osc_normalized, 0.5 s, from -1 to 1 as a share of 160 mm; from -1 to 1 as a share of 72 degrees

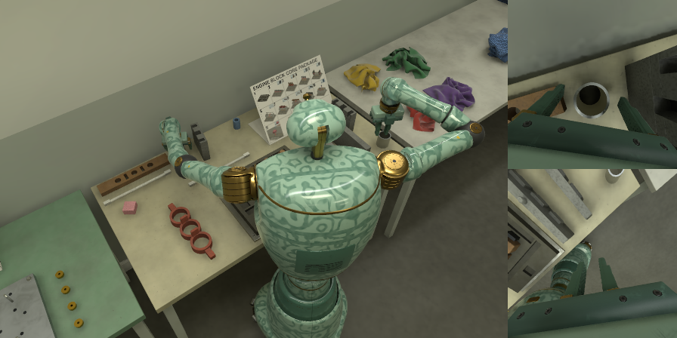R 350 -328 1109, 0 1 -100, 0 -100 -1, 24. L 620 513 856, 34 0 -94, -2 -100 0, 98. Base. Camera -735 226 2221, 65 -3 -76, -9 -99 -4

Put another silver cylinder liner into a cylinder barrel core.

[0.000, 0.000, 0.000, 0.000, 0.000, 0.000, 0.56, -0.001, 0.000, -0.035, 0.000, 0.000, 0.000, -0.06, 0.000, 0.000, 0.000]
